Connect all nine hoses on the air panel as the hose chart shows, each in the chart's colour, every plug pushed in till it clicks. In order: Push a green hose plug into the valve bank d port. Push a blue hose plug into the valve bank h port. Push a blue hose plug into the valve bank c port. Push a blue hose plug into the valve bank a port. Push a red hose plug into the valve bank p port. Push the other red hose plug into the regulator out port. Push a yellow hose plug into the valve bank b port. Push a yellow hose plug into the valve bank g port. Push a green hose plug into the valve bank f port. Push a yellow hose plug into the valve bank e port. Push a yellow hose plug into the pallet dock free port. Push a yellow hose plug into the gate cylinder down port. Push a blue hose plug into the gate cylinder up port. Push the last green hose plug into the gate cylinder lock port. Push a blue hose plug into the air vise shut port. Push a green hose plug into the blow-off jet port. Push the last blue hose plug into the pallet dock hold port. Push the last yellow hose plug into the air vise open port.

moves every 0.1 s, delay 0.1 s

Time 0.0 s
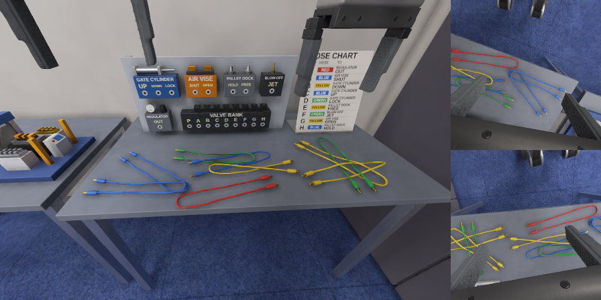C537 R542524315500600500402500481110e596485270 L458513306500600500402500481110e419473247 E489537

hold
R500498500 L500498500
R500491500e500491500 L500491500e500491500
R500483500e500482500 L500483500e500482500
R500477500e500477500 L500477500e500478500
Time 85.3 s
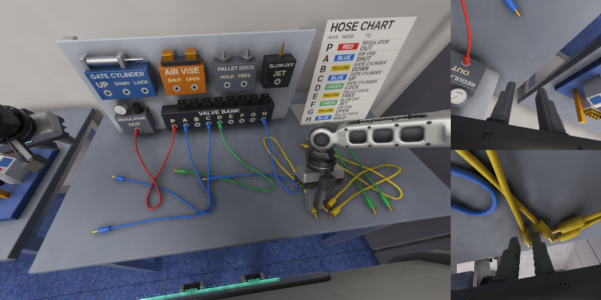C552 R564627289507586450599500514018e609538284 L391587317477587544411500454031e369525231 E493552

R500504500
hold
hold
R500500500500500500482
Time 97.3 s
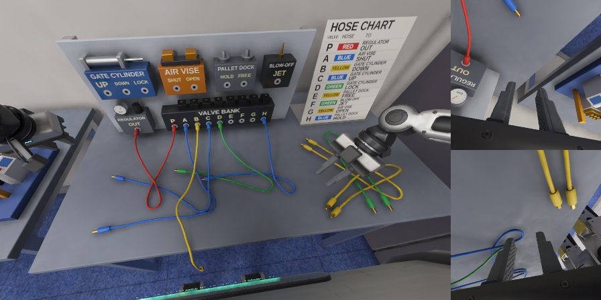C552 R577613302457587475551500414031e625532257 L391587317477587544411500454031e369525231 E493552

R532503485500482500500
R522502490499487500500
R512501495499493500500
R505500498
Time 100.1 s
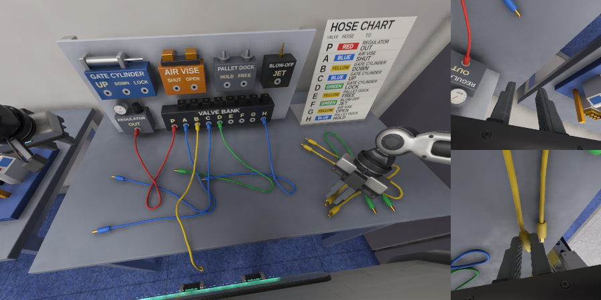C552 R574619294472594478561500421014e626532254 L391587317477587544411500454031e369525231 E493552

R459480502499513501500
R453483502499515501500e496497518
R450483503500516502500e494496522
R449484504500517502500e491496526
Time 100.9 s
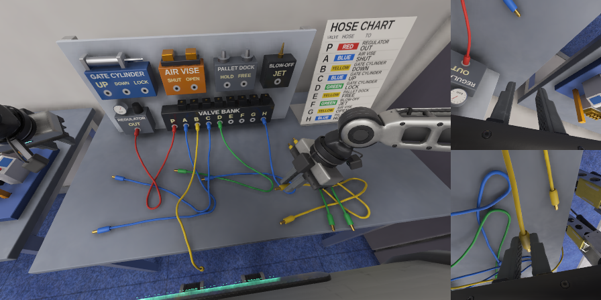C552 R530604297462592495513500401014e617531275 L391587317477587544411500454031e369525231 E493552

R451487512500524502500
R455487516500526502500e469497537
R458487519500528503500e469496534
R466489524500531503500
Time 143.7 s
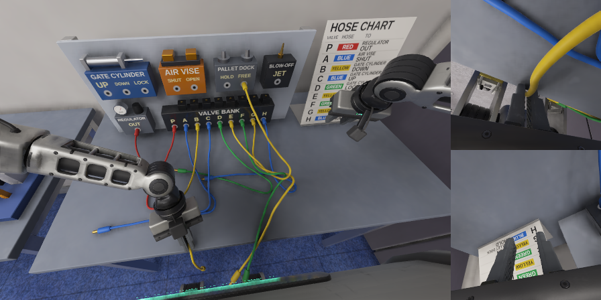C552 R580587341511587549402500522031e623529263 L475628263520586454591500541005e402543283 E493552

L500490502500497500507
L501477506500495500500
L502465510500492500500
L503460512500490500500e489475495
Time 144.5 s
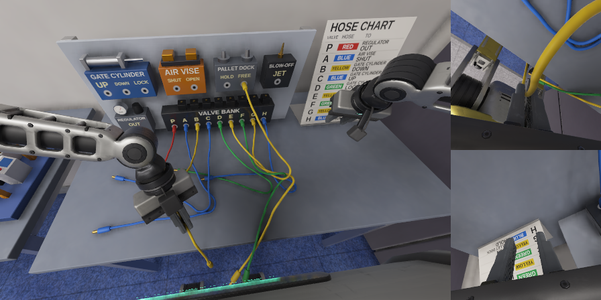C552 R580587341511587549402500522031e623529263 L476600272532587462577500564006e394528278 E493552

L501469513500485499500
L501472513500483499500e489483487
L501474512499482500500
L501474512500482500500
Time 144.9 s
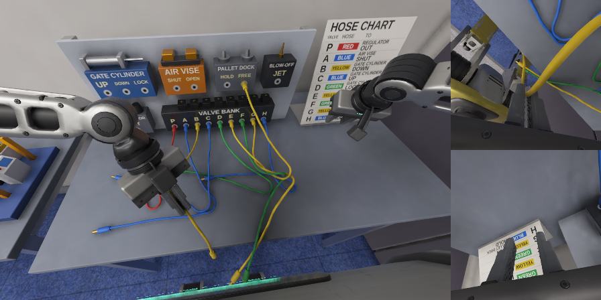C552 R580587341511587549402500522031e623529263 L477587277541587471558500581006e389520272 E493552

L500474513500482500500
L499475513500482500500
L498479512500483500500
L495487509500484500500
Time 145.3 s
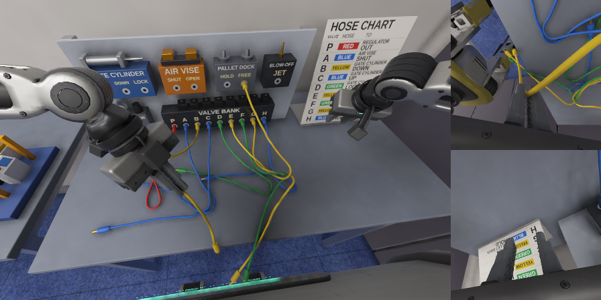C552 R580587341511587549402500522031e623529263 L476578282547587482535500594006e385515267 E493552

L486505503500486500500e487500482
L478521497500488500500e483508477
L474530494500489500500e480515473
L473533494500490500500e482518472
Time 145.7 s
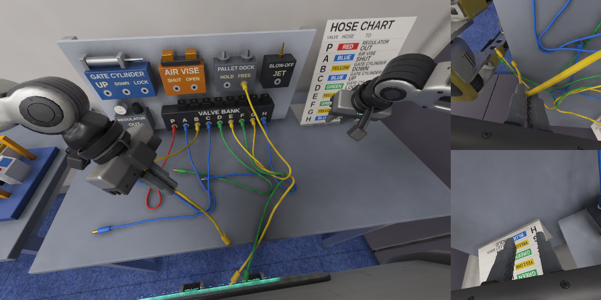C552 R580587341510587549402500522031e623529263 L468585282549586490520500598006e378519257 E493552

L473534493500491500500e484518471
L473534493500491501500e485516471
L477536492500492501500e488518475
L481539491500494500500e492521480
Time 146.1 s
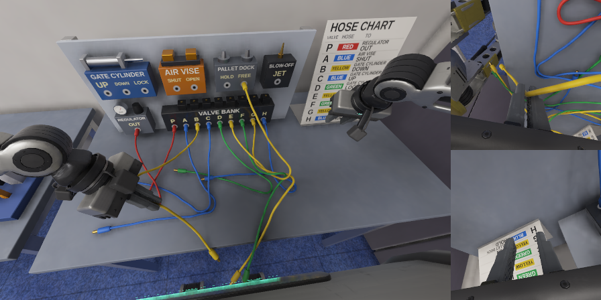C552 R580588341511587549402500522031e623529263 L457603278550586497506500600006e373527246 E493552

L485540491500495500500e495521483
L486540491500495501500e497520487
L486540491500495501500e499517491
L487539491500496500500e499515492
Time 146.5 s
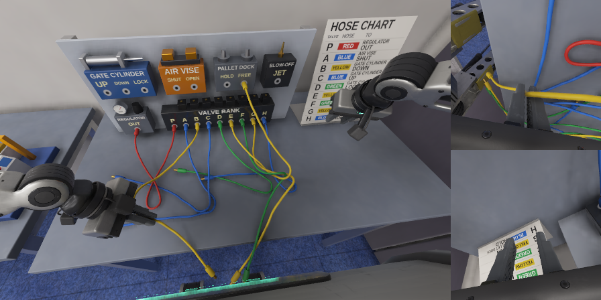C552 R580587341510587549402500522031e623529263 L451620274550586500499500600006e371535240 E493552

L489531493500497500500e500513494
L492521495500497501516
L496511497
hold
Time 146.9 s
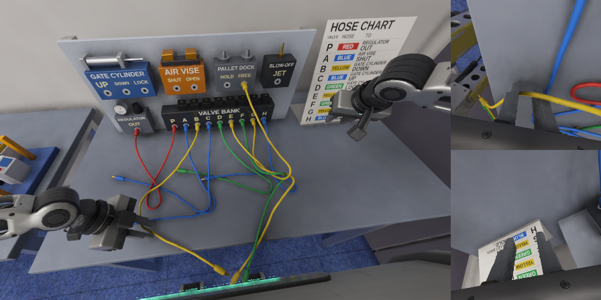C552 R580587341511587549402500522031e623529263 L448628272550587502496500600022e371539239 E493552

hold
hold
hold
hold
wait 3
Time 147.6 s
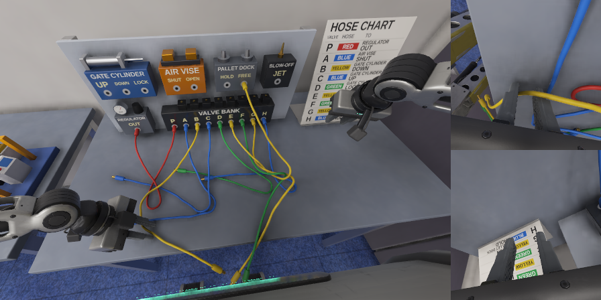C552 R580587341511587549402500522031e623529263 L448627272550587502496500600022e371539239 E493552

L509500499500502500500
L519500498500505500500
L526500497500507500500
L530500497500507500500
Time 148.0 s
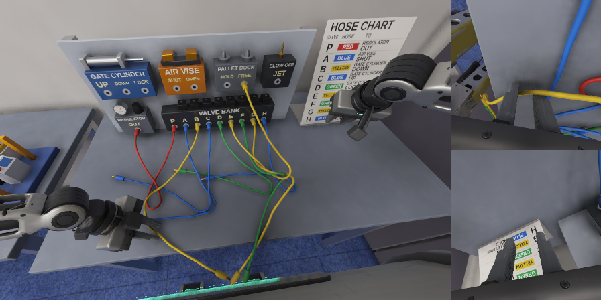C552 R580587341511587549402500522031e623529263 L457628271550587498503500600022e373541245 E493552

L532500497500507499500
L532500498500507500500
L532500500500504500500
L533500502
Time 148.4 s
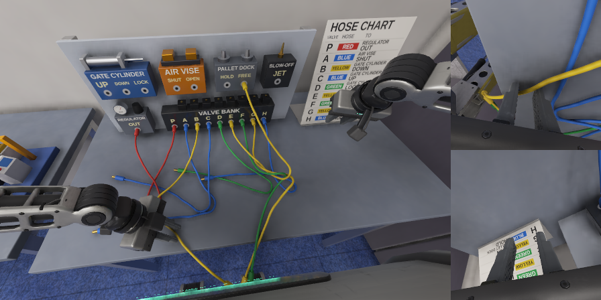C552 R580587341511587549402500522031e623529263 L470628271549587494511500599022e380547257 E493552

L532500503
L530500504
L524500503e518508519
L517500502e514505514
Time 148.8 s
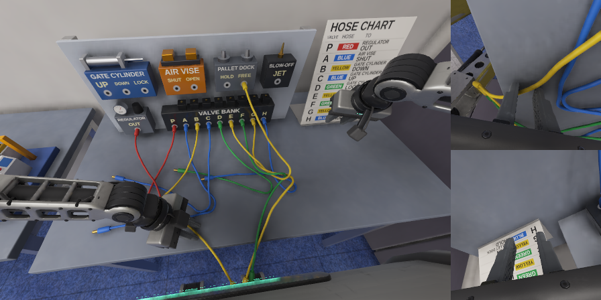C552 R580587341511587549402500522031e623529263 L481628272550587494511500599022e388552266 E493552

L509500502
hold
hold
hold
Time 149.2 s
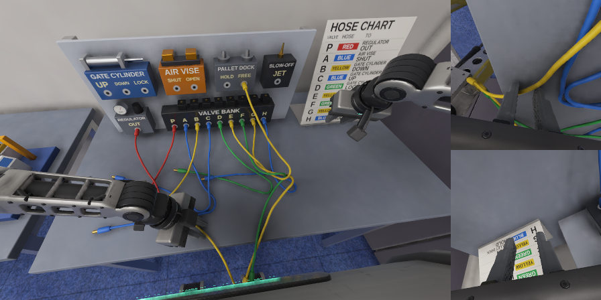C552 R580587341511587549402500522031e623529263 L484628273550587494511500599022e390553268 E493552

L500500500500501500485
hold
hold
L500500500500500500497
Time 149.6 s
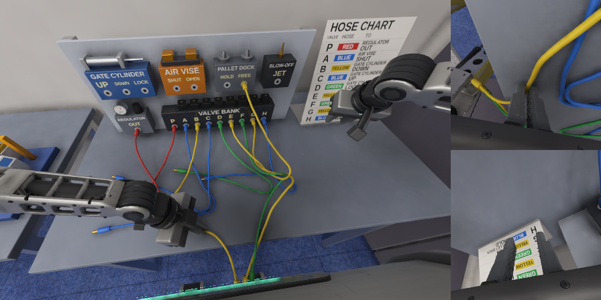C552 R580587341511587549402500522031e623529263 L484628273550587494512500599005e390553268 E493552

L497494500500499499500
L493484500500497497500
L489474501500495496507
L487468501500495495500
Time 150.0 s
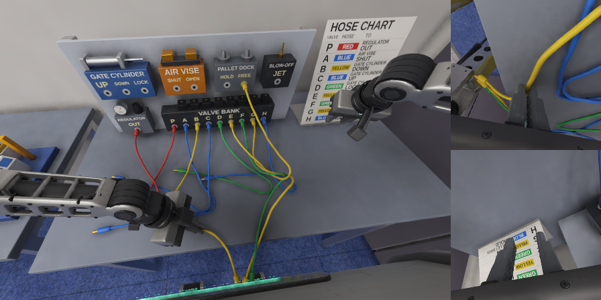C552 R580587341511587549402500522031e623529263 L480620273554584497507500600006e385549264 E493552

L484467501500493494500
L480470502499491494500
L474477502499488496500
L467484502500485497500
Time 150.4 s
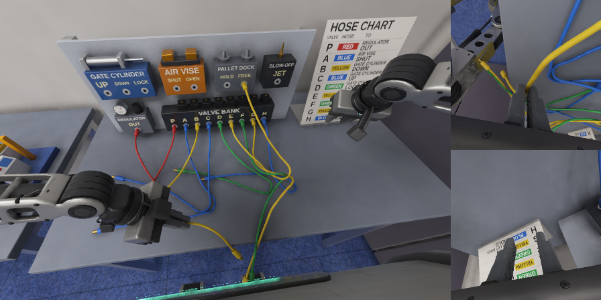C552 R580587341510587549402500522031e623529262 L470608274559580505492500600006e375541250 E493552

L468490502501486497500
L474494501500489498500
L484497501500493499500
hold
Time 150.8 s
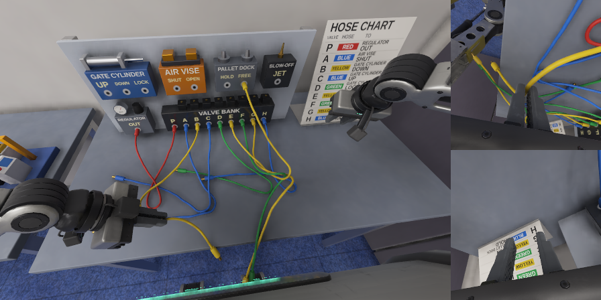C552 R580587341510587549402500522031e623529263 L461606274560579514477500597006e370536233 E493552

L499500500500499500500
hold
hold
hold
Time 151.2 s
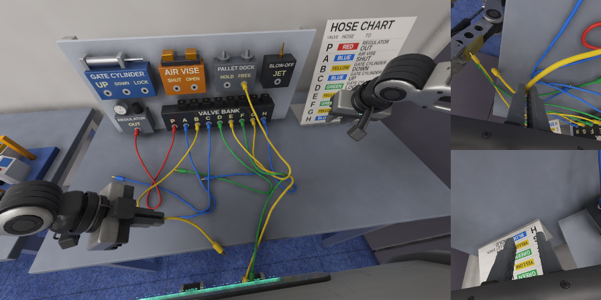C552 R580587341511587549402500522031e623529263 L461606274560579514477500597006e370536232 E493552

hold
hold
hold
hold
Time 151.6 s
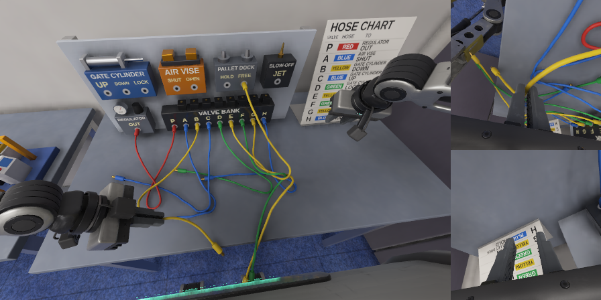C552 R580587341511587549402500522031e623529263 L461606274560579514477500597006e370536232 E493552

hold
L499505510499499502500
L497511521499498503500
L496517526499497504500
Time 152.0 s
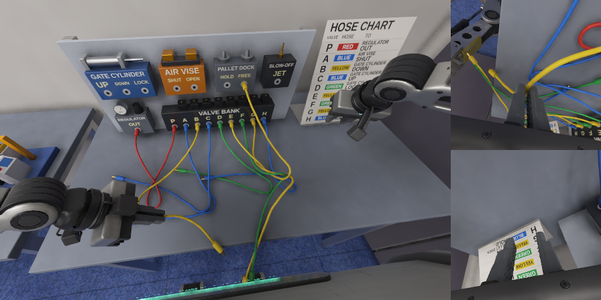C552 R580587341511587549402500522031e623529263 L460608279558580514476500597006e370537237 E493552

L496522525499497505500
L497529521499498506500e510508529
L498533515499499506500
L498529510499500505500
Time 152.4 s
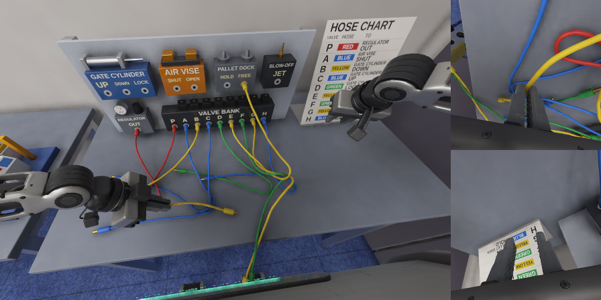C552 R580587341511587549402500522031e623529263 L459620288551585514473500596006e374541248 E493552

L499521506499500504529
L499511503
hold
hold
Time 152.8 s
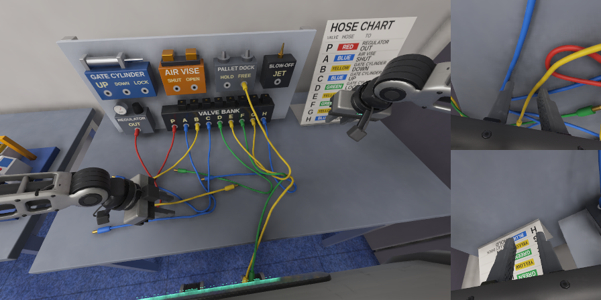C552 R580587341511587549402500522031e623529263 L459626289548587513473500596035e376544251 E493552

hold
hold
L501491501
L504482501
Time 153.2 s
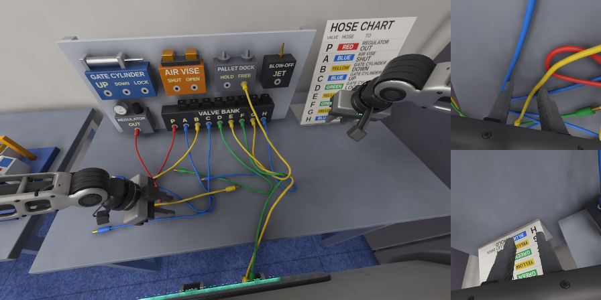C552 R580587341511587549402500522031e623529263 L459624289548587514473500596035e376543251 E493552

L511478504
L521478508500500500497
L533483512
L542490515500501500500
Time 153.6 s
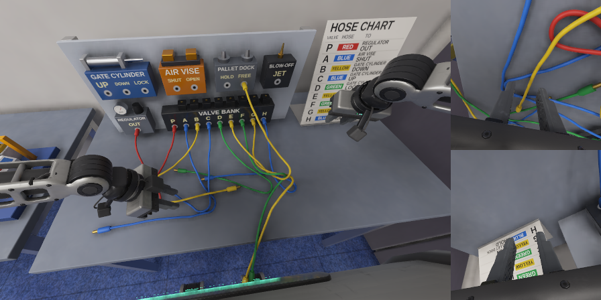C552 R580587341511587549402500522031e623529263 L470615293548587513473500596032e379542258 E493552

L547494517e532507544
L549496518
L546497517
L539498514
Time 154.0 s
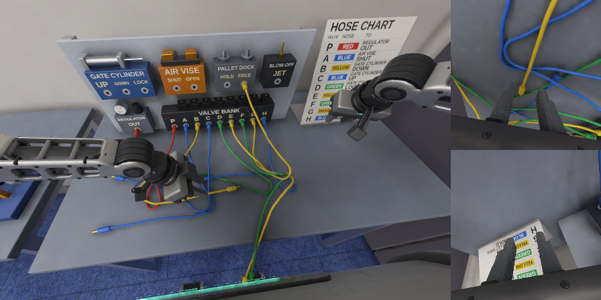C552 R580587341511587549402500522031e623529263 L489613301548587513474500597032e394546275 E493552

L527498510
L517499506
L508500503
hold
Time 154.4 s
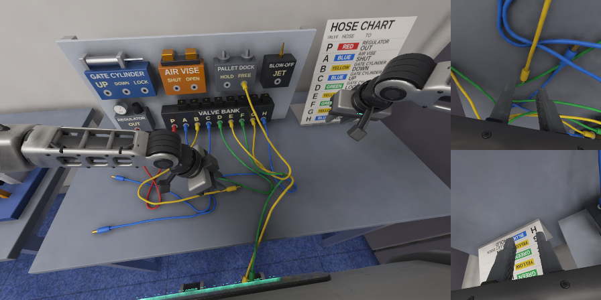C552 R580587341511587549402500522031e623529263 L496613303548587513474500597032e401548281 E493552

hold
hold
L509507502499500501495
L518515504499500502494
L519519504499500503500
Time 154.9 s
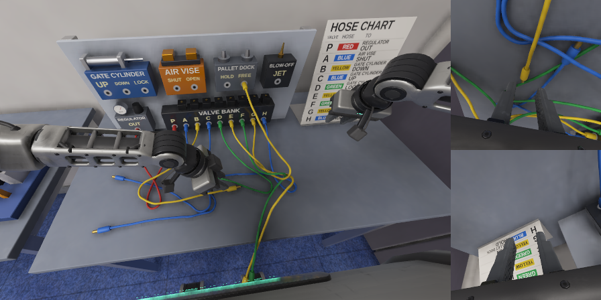C552 R580587341511587549402500522031e623529263 L501617304547588512474500597026e405550283 E493552

L514520503
L507520502500500501500
L502520500e506508500
L500515500
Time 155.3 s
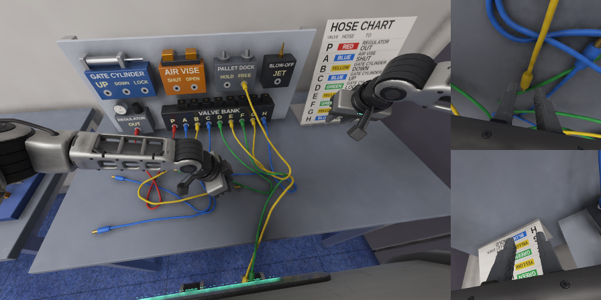C552 R580587341511587549402500522031e623529263 L503626305545588512474500597026e411554284 E493552

L500510500
L499505500
hold
L500500500
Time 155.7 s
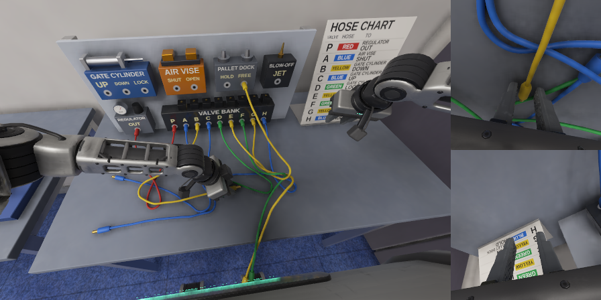C552 R580587341511587549402500522031e623529263 L503628305545588512474500597026e412556284 E493552

L500500500500500500475
hold
L500500500
hold
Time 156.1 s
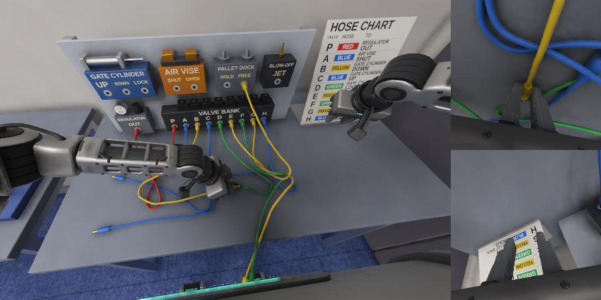C552 R580587341511587549402500522031e623529263 L503628305545588512474500597014e412556284 E493552

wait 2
L500491500
L499481501500499500500
L494470503500497500500
L489464505500494500500
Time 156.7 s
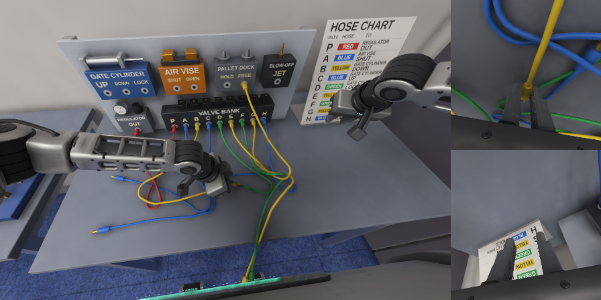C552 R580587341511587549402500522031e623529263 L502620305545588513472500596014e409552284 E493552

L482461509500491500500
L475462513500487499500e478476493
L468466517500483499500
L463470520500480499500
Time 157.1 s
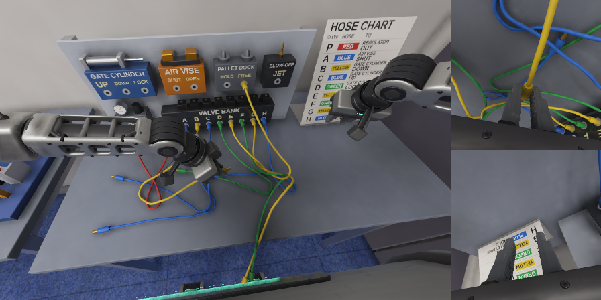C552 R580587341510587549402500522031e623529263 L492604310543588522455500589014e400542281 E493552

L459474521501479499500
L457477522501478499500
L456478523501477500500
L455478523500476500500
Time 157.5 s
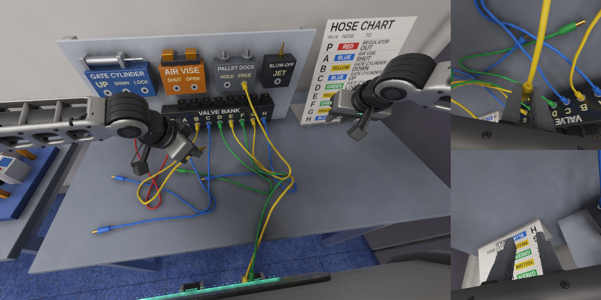C552 R580587341510587549402500522031e623529263 L471592321533587537425500566014e389537272 E493552

L455478522501477500500
L456478522501477499500e485487483
L456477523501477499500
L455477523501477500500
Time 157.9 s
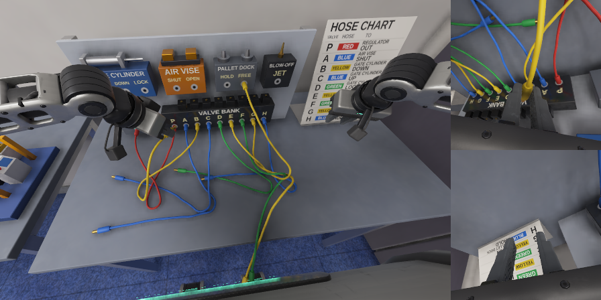C552 R580587341511587549402500522031e623529263 L455584329521586546409501541014e382532265 E493552

L455478522501477500500
L456478522501477500500
L457479522501478500500
L460481521501479501500
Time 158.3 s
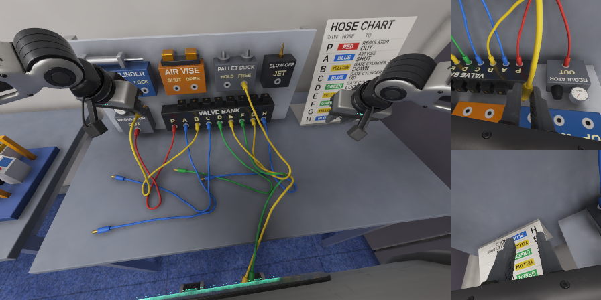C552 R580587341511587549402500522031e623529263 L433573340503585552400501504014e380529261 E493552

L466489520501483501500e501492501
L475498519501487500500
L485506517501492500500
L493512514
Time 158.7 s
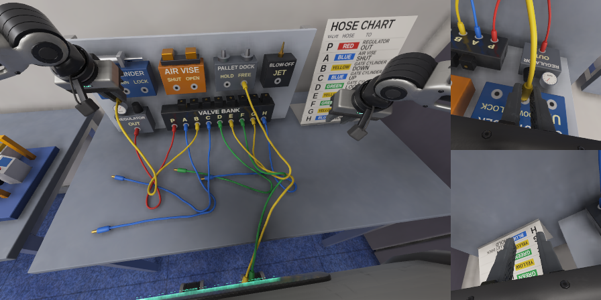C552 R580587341511587549402500522031e623529263 L424573347494585553401500488014e381527263 E493552

L497512510
L499508506
L500503502500500500500
L500501500
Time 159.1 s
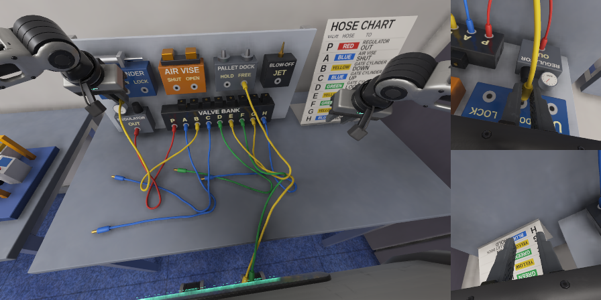C552 R580587341511587549402500522031e623529263 L423576350493585553401500487014e382529264 E493552

hold
hold
L500500500
hold
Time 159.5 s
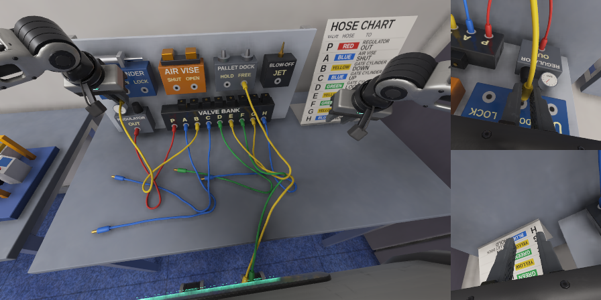C552 R580587341511587549402500522031e623529263 L423576350493585553401500487014e382529264 E493552

hold
hold
hold
L500500503
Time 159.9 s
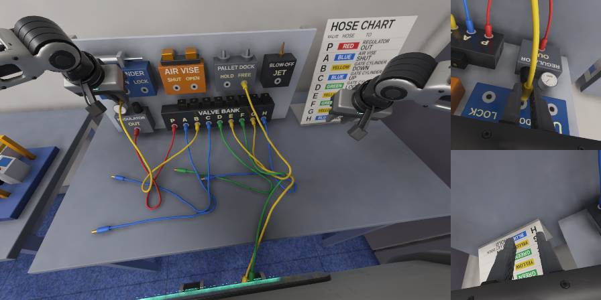C552 R580587341511587549402500522031e623529263 L423576350493585553401500487014e382529264 E493552

L499500505501500500500
L499500507
L499500507
L499500508
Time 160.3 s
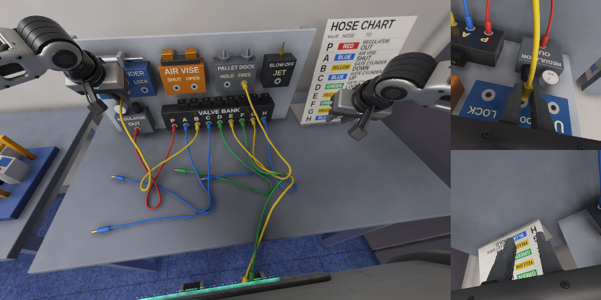C552 R580587341511587549402500522031e623529263 L423576352493584553401500487014e383529266 E493552

L499500509501500501500
L499499511
L498498512
L498497515
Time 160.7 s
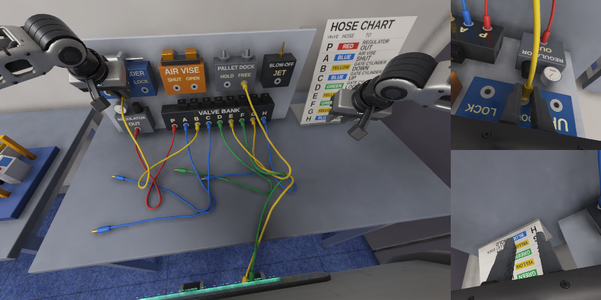C552 R580587342511587549402500522031e623529263 L422576356493585553401500487014e385529268 E493552

L498497514
L498497514
hold
hold
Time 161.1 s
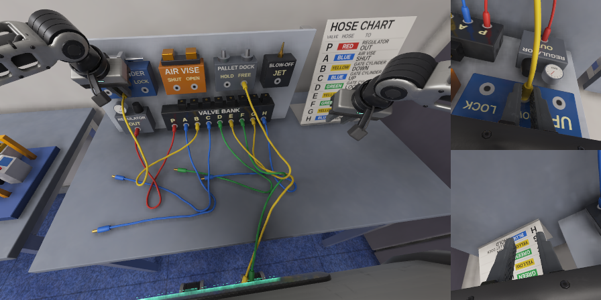C552 R580587342511587549402500522031e623529263 L422576358493586551401499487014e386529270 E493552

hold
L499498504
L500499499
L500499498
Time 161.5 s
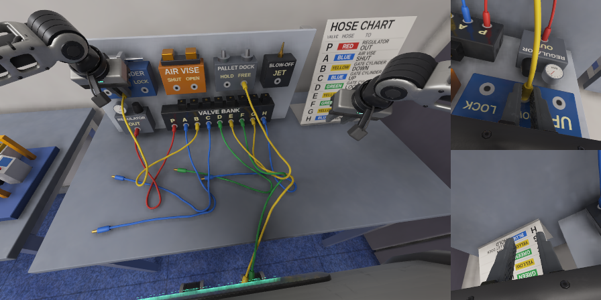C552 R580587341511587549402500522031e623529262 L422576357493584553401499487014e385529268 E493552

L501499499501500499517
L501499499
hold
hold
